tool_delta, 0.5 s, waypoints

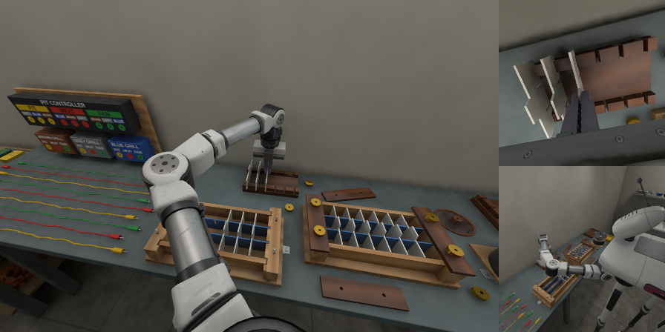R 71 475 564, 0 100 0, 99 0 -17, 2. Base. Camera 1409, 0 63 78, 100 0 0

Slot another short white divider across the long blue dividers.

R489495412500500500498 B500500500
